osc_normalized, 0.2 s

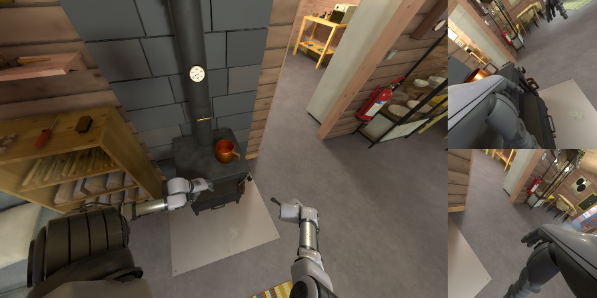R 632 80 805, 0 0 -100, 100 0 0, 96, tips 15 -12 123, 26 105 124, 5 106 125, -16 106 122, -40 102 103. L 308 419 804, 0 0 -100, -100 0 0, 96, tips 15 12 123, 26 -105 124, 5 -106 125, -16 -106 122, -40 -102 103. Base. Camera 204 63 1625, 37 53 -77, 82 -58 0

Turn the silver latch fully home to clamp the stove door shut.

[0.000, 0.000, 0.000, 0.000, 0.000, 0.000, -1.00, 0.000, 0.000, 0.000, 0.000, 0.000, 0.000, 0.000, 0.000, 0.000, 0.000, 0.000, 0.000, 0.000, 0.000, 0.000, 0.000, 0.000, 0.000, 0.000, 0.000, 0.000, -1.00, 0.000, 0.000, 0.000, 0.000, 0.000, 0.000, 0.000, 0.000, 0.000, 0.000, 0.000, 0.000, 0.000, 0.000, 0.000, 0.234, -0.304, 0.121]
